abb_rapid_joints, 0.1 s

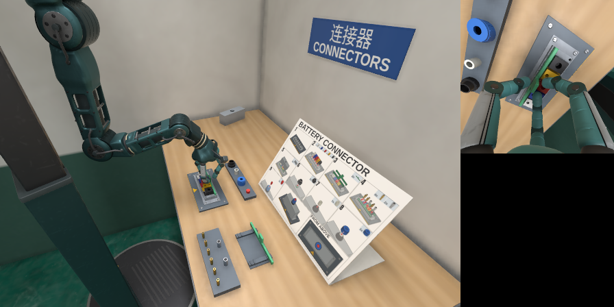R joints 40 -12 120 11 -69 164, 321 -176 860, 2 -2 -100, -91 41 -2, 23, tips 0 -23 152, 16 9 151, -16 9 151. Torso joints 745. Base. Camera -83 -735 1432, 56 60 -56, 72 -69 -2
MoveAbsJ [39.7,-11.7,120.4,10.6,-68.7,163.9], vmax, fine, tool0;
g_MoveTo 23.2;
Set_thumb [0.0,-22.5,152.1];
Set_index [16.0,9.3,151.5];
Set_middle [-16.2,9.4,151.4];
Set_torso [745.0];
Set_base [0.0,0.0,0.0];

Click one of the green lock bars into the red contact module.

MoveAbsJ [39.7,-11.6,121.2,10.5,-69.7,164.1], vmax, fine, tool0;
g_MoveTo 26.6;
Set_thumb [0.0,-21.3,152.4];
Set_index [18.2,11.2,152.3];
Set_middle [-18.6,10.8,152.5];
Set_base [-0.1,0.0,0.0];
